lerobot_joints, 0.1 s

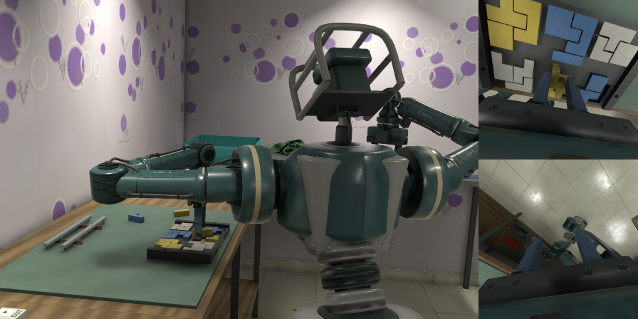R joints 115 64 -80 117 -64 113 -69, 341 -271 221, -1 0 -100, -78 -62 0, 57. L joints 77 79 -69 136 95 -98 127, 304 293 61, 0 0 -100, 94 -34 0, 27. Torso joints 263. Base. Camera -1118 485 499, 97 -20 -17, -20 -98 3
{"right_j1.pos": 114.8, "right_j2.pos": 63.8, "right_j3.pos": -80.1, "right_j4.pos": 117.2, "right_j5.pos": -63.6, "right_j6.pos": 112.7, "right_j7.pos": -68.9, "right_grip.pos": 52, "left_j1.pos": 77.5, "left_j2.pos": 79.5, "left_j3.pos": -69.2, "left_j4.pos": 136.1, "left_j5.pos": 94.8, "left_j6.pos": -97.6, "left_j7.pos": 126.7, "left_grip.pos": 24, "t1.pos": 262.6, "forward.pos": 0.0, "left.pos": 0.0, "turn_left.pos": 0.0}

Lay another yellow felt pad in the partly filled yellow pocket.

{"right_j1.pos": 114.8, "right_j2.pos": 63.8, "right_j3.pos": -80.1, "right_j4.pos": 117.2, "right_j5.pos": -63.6, "right_j6.pos": 112.7, "right_j7.pos": -68.9, "right_grip.pos": 52, "left_j1.pos": 76.8, "left_j2.pos": 79.7, "left_j3.pos": -69.6, "left_j4.pos": 136.6, "left_j5.pos": 94.0, "left_j6.pos": -97.0, "left_j7.pos": 126.9, "left_grip.pos": 22, "t1.pos": 262.6, "forward.pos": 0.1, "left.pos": 0.0, "turn_left.pos": 0.0}
